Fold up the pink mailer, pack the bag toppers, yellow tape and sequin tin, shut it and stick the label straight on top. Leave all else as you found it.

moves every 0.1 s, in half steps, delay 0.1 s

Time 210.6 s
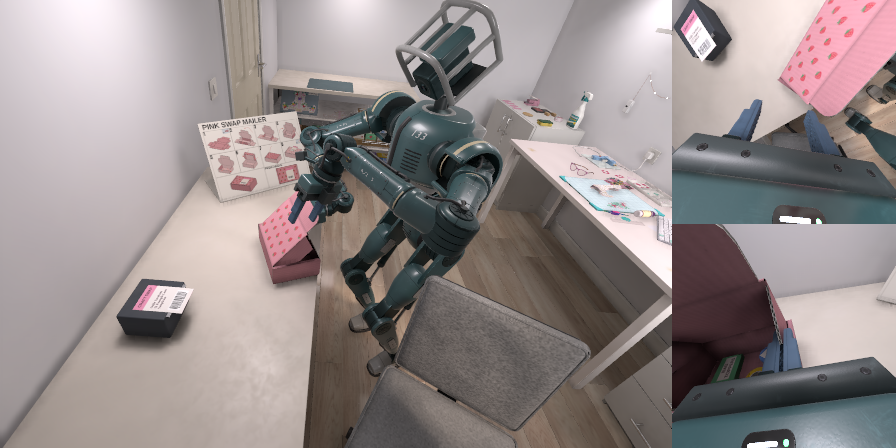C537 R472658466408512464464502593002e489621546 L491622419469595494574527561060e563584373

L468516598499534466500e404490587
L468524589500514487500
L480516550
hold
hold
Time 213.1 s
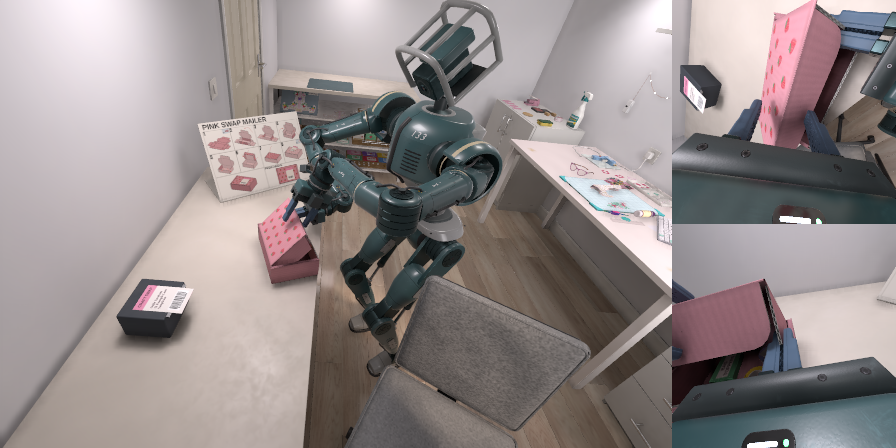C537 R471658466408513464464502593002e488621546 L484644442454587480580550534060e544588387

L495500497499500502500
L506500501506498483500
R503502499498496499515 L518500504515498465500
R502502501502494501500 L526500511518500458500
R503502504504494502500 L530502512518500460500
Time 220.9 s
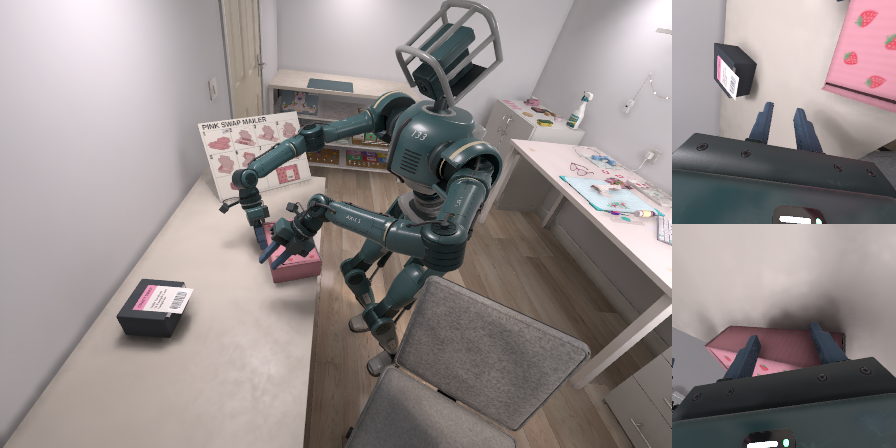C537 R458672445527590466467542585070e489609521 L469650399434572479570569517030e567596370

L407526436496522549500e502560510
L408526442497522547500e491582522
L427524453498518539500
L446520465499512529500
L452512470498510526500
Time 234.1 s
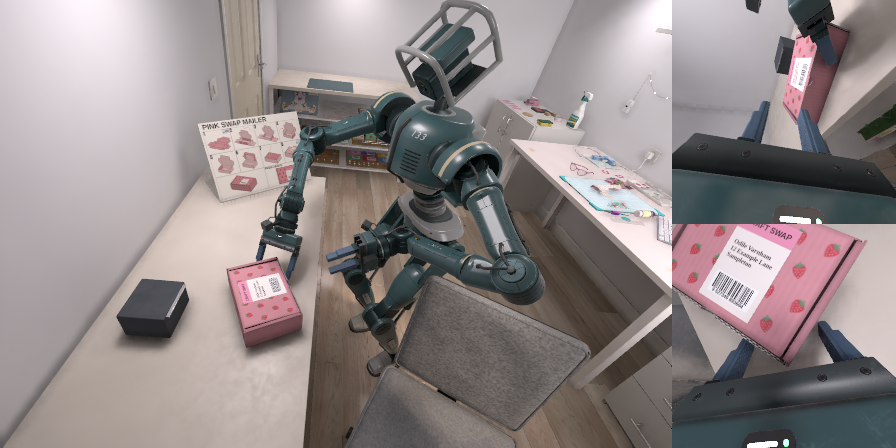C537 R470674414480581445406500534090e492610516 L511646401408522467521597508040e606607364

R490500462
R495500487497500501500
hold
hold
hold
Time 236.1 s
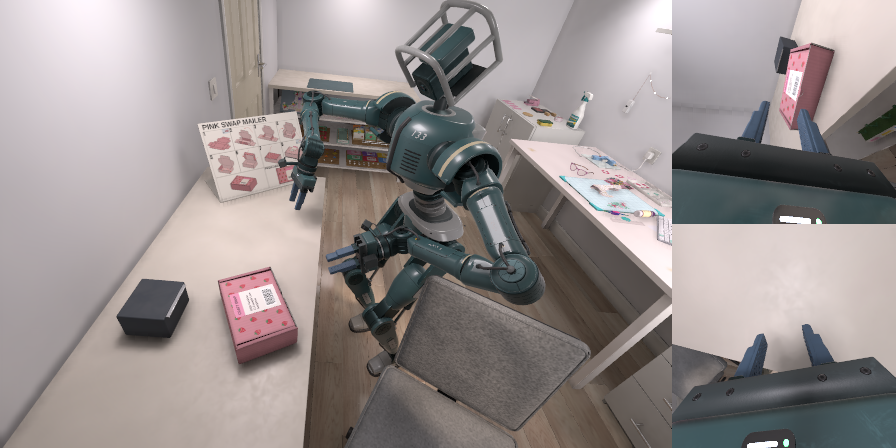C537 R479661493477596487461503592050e487595574 L511646401408522467521597508040e607607364

R575498624505560458500
R585500617503566453500e572492602
R588498612501568452500
R578490601497574452500
R566482593495580455500
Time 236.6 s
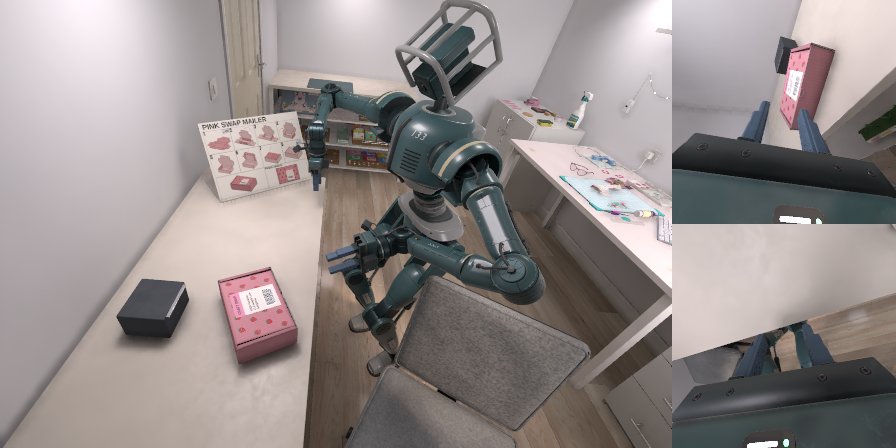C537 R499660526511599494518504598050e506593602 L511646401408522467521597508040e606607364

R555474587493582459500
R546472583493582461500
R525472577491582464500
R501470574489582468500e628492530
R480470573487584471500e611498514
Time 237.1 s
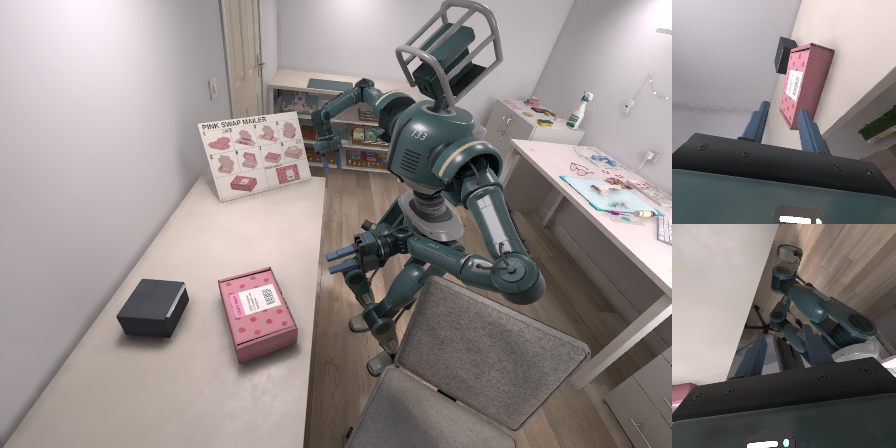C537 R513653549533589467581491558050e543590622 L512646401408522467521598508040e606607364

R465470572486586473500e591498505
R454470575487586476500e576498499
R445468580486584480500e566500497
R432466589482586482500e549502495
R420466599480586486500e536504495
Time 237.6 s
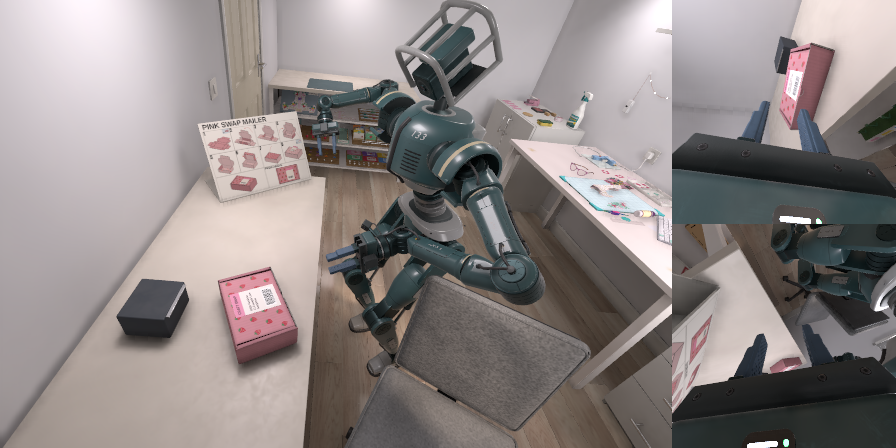C537 R503644570512575435595472484050e568589624 L511646400408522467521597508040e607607364

R413464604481586489500e525502494
R415468596482582491500e517500497
R426496551487560494500e497502501
R443524503493534496500
R467524486498514499500
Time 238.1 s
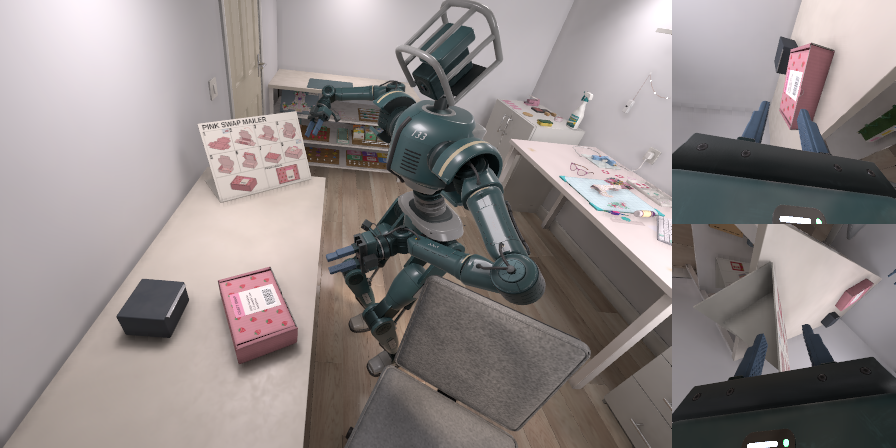C537 R481637594467564430558455432050e573590623 L512646401408522467521597508040e606607364

hold
hold
hold
hold
R489518481
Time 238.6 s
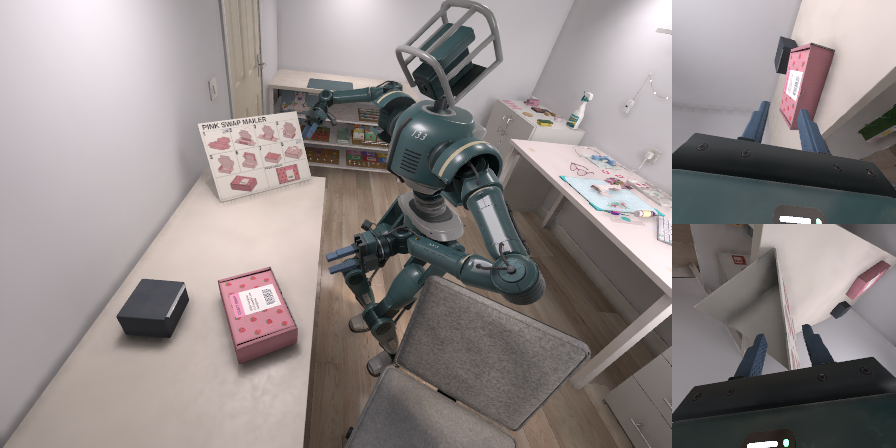C537 R477640592463564432553454429050e571590624 L511646401408522467521597508040e606607364

R480534463
R476540455
R478536458
R488522474
hold
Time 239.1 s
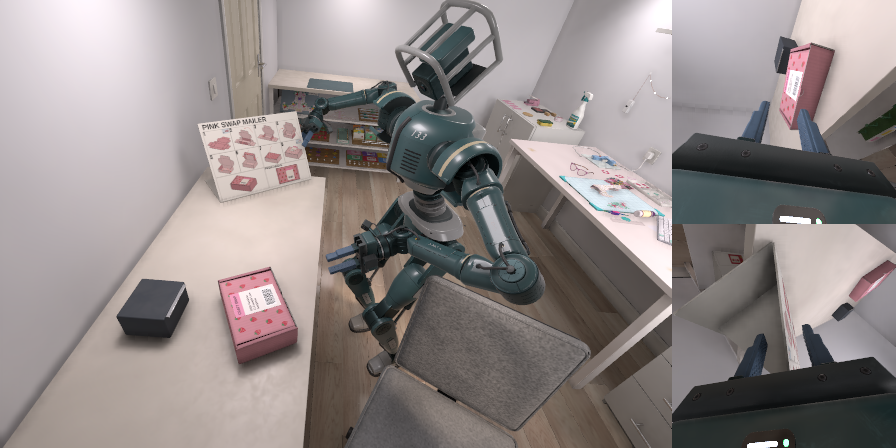C537 R472648583463564432553454429050e564591624 L511646401408522467521597508040e606607364

hold
R501500503500500500460
R500500500500500500460
R500500500500500500460
R500500500500500500460
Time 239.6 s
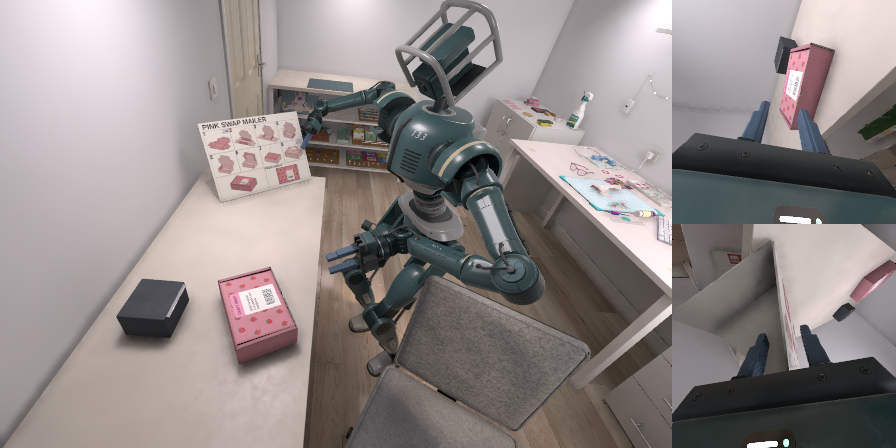C537 R472649582463564432553454429036e564591624 L511646401408522467521597508040e606607364

hold
hold
hold
hold
hold
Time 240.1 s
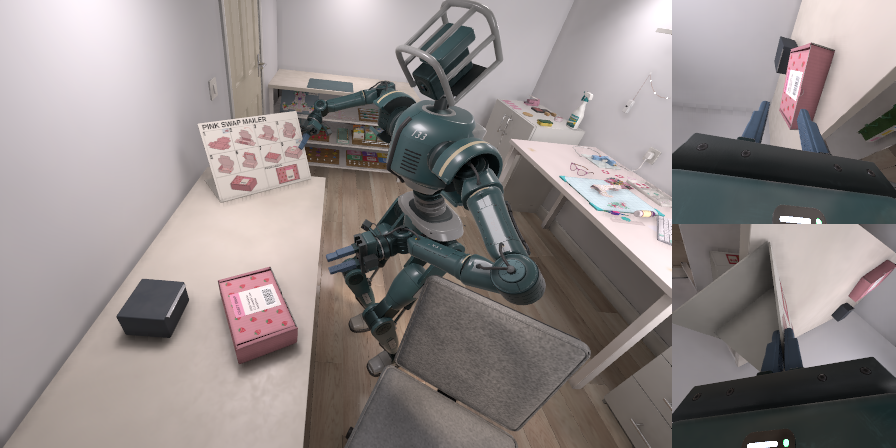C537 R472648582464563431553453429003e563591624 L512646400408522467521597508040e606607364

hold
hold
R507504508504490502500
R516504512504478502500
R522504513504470502500
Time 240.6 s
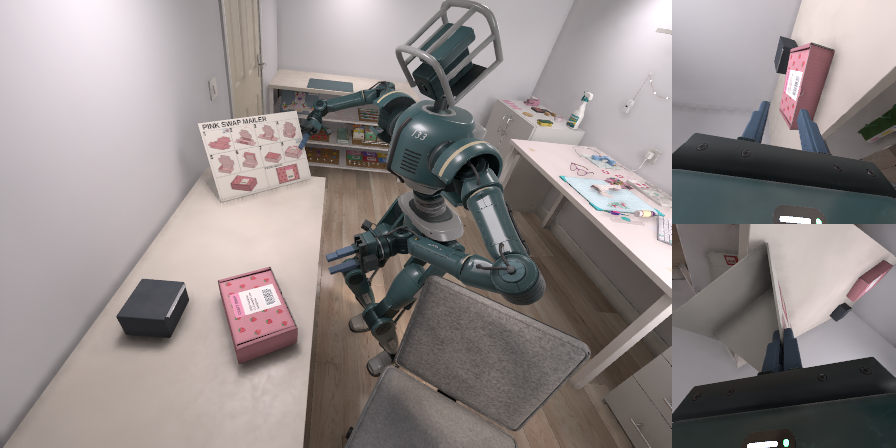C537 R473648583466563430554452431003e563591624 L512646400408522467521597508040e606607364

R522504513503470504500
R520504510503470504500
R516504503503472504500
R509504495502472505500
R503504488502470505500
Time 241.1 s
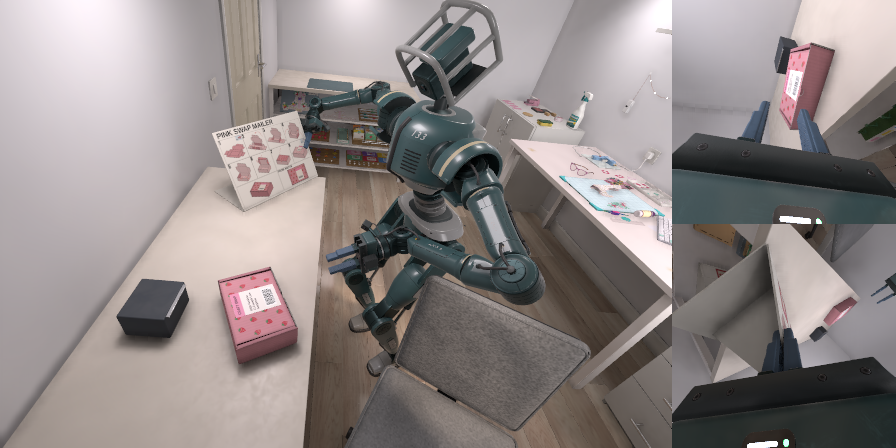C537 R478648585486563424570452448003e557592624 L511646400408522467521597508040e606607364

R496504480503470504500
R490506471501470503500
R483506458500470504500
R475504447500472504500
R470504443499472506500
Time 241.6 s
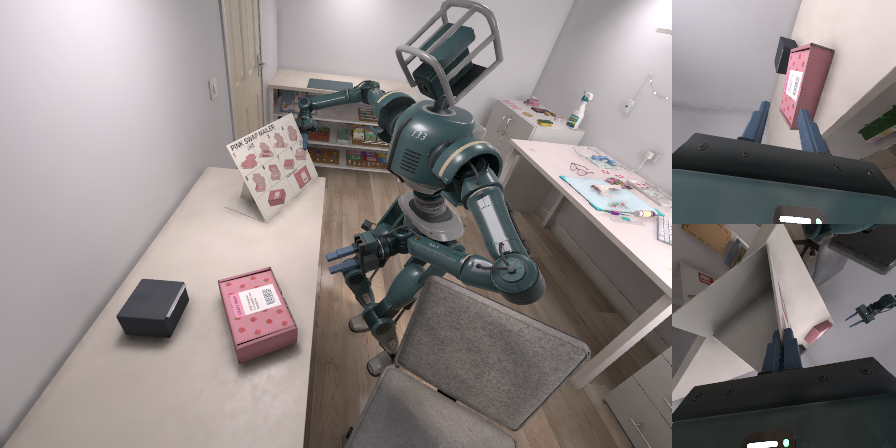C537 R476648579507563423582452468003e544592623 L512646401408522467521597508040e606607364

R468504442498474508500
R467504439498478508500
R468502438496480507500
R470502438496482507500
R470504438496484507500
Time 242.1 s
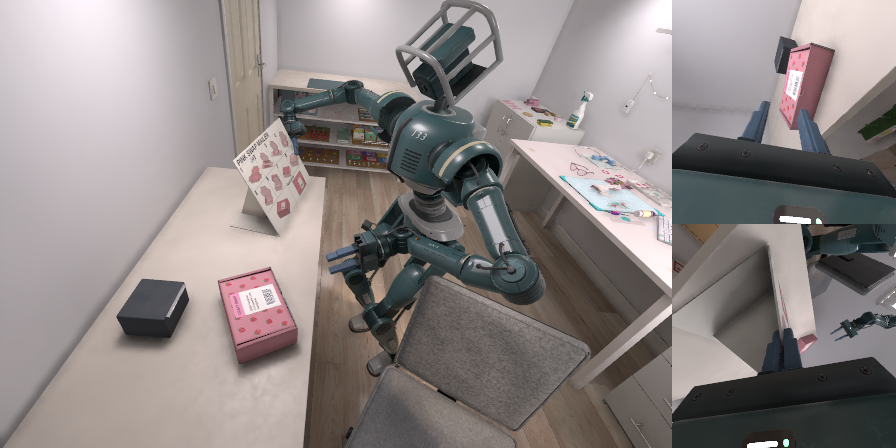C537 R469649564524564427587452486003e526592617 L512646401408522467521597508040e606607364

R471504437496486507500
R472504435497488505500e450496466 Le500500500
R472504435497488505500
R471502437496488507500
R471504437496490507500
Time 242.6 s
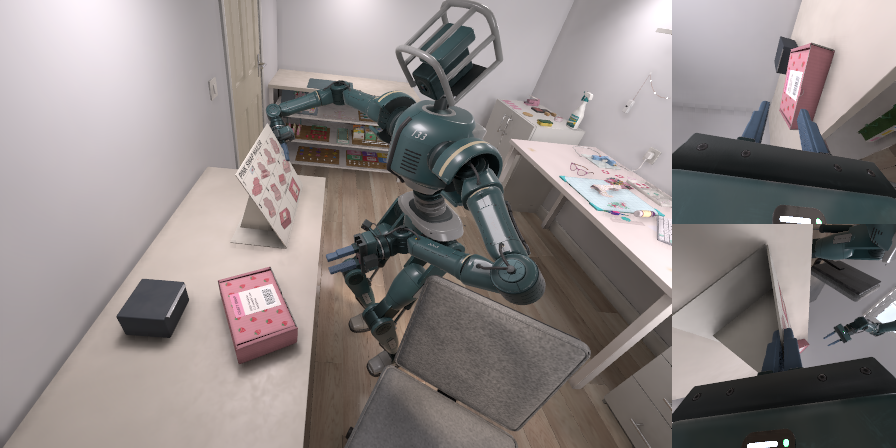C537 R462648548534564431587451499003e511592607 L512646401408522467521597508040e606607364

R472502435496490507500
R472504435497490505500
R473504438497488505500
R473504438496488505500
R474504440495490506500
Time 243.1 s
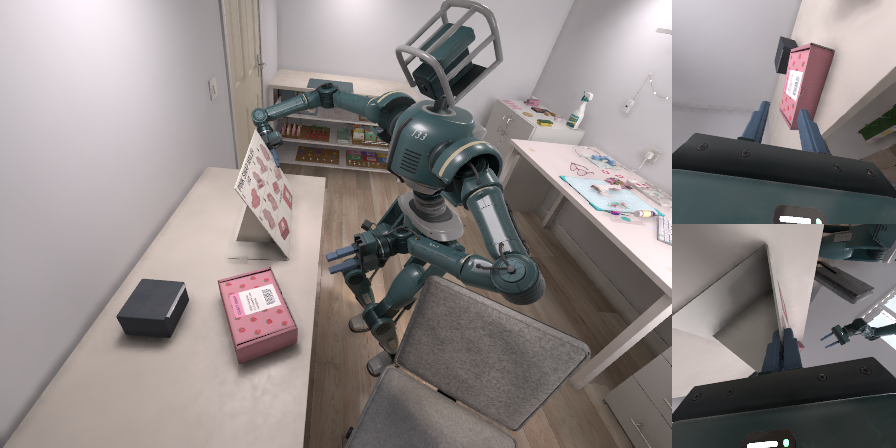C537 R455649532542564435587452509003e499593594 L512646401408522467521597508040e606607364

R482502460
R493502483497500505527
hold
R498502499
R500500500496500503500
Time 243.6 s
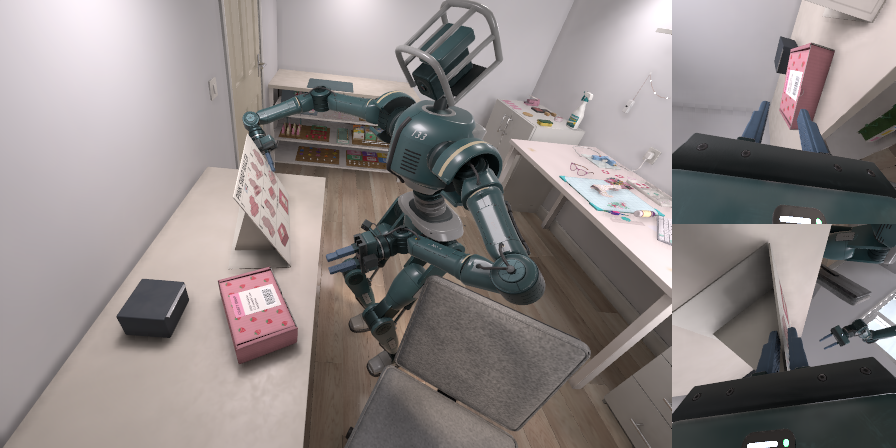C537 R451649524544564437587453513017e493594587 L511646401408522467521597508040e606607364

R500500500
hold
hold
hold
R496496503
R488482516
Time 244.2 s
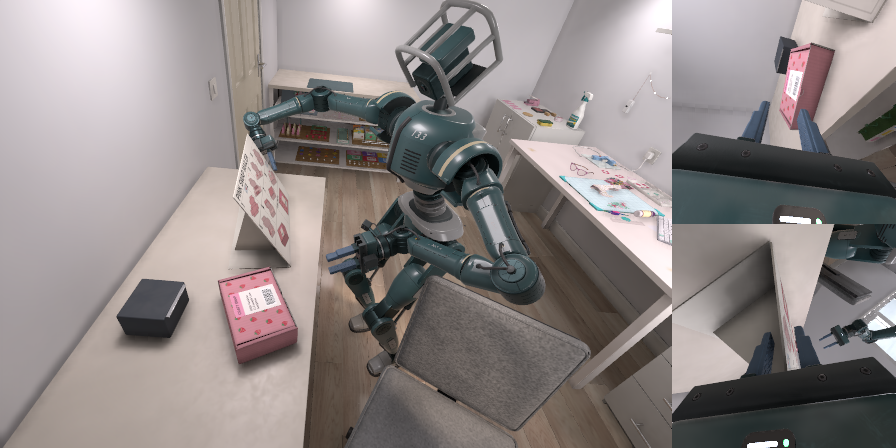C537 R451649524543563436588454514030e494594587 L511646401408522467521597508040e606607364

R478468531
R473460540
R473456545500500500530
R482448551
R492438556
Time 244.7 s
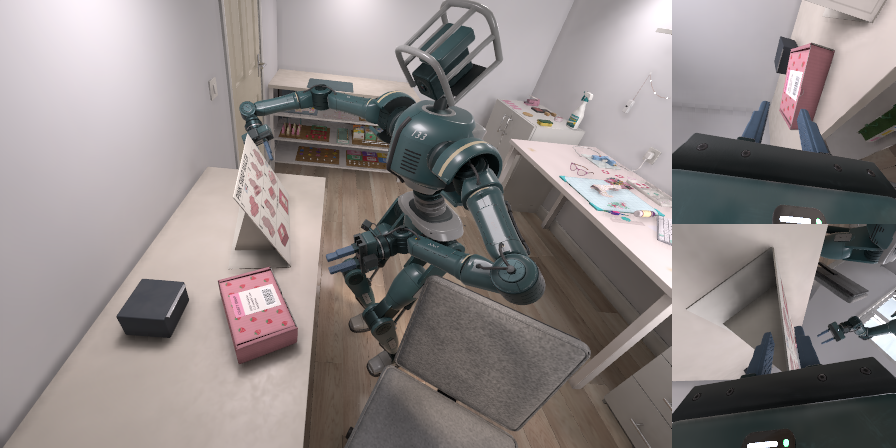C537 R446640532543563436588454514030e493592586 L511646401408522467521597508040e606607364

R499432562
R500436558
R500462536
R499488511
hold
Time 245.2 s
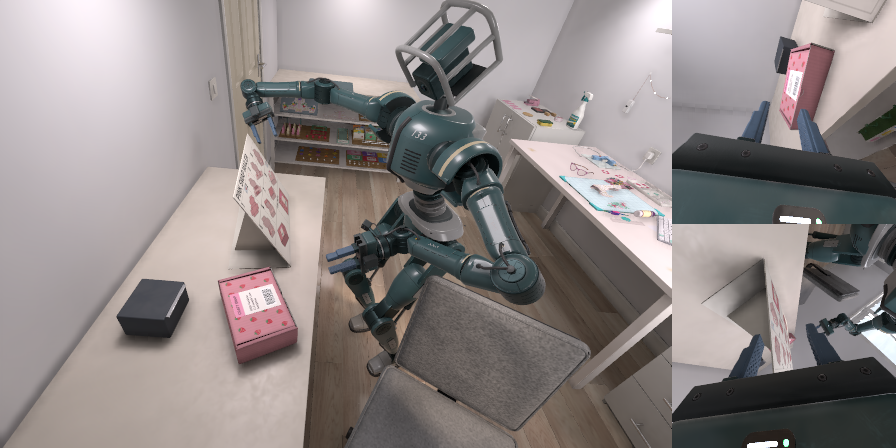C537 R445625547543563436588454514060e496587590 L512646401408522467521597508040e606607364

hold
hold
hold
hold
hold
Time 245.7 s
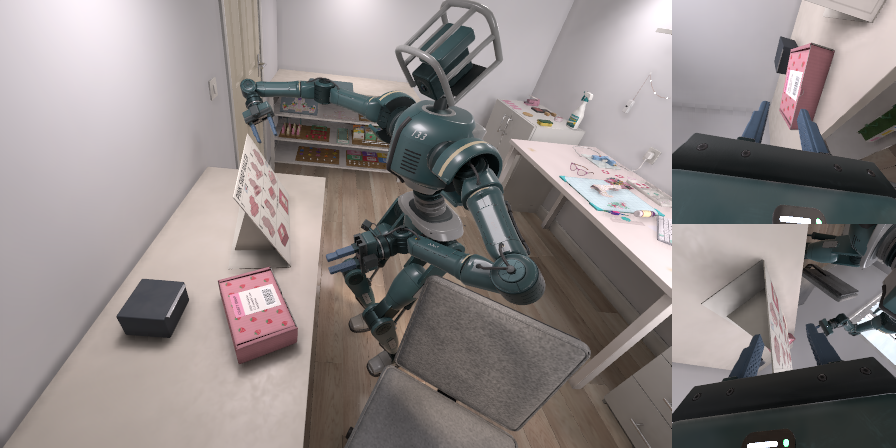C537 R445625547543563436588454514060e495587590 L511646401408522467521597508040e606607364

hold
hold
hold
hold
hold
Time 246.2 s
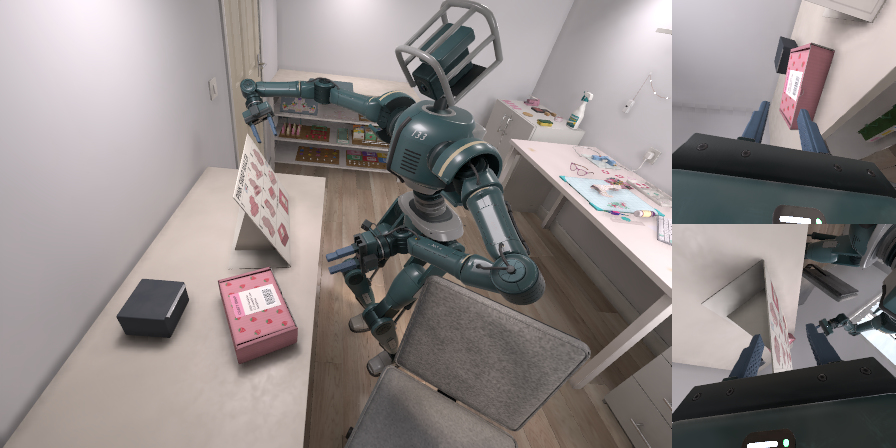C537 R445625547543563436588454514060e495587590 L511646401408522467521597508040e606607364

done
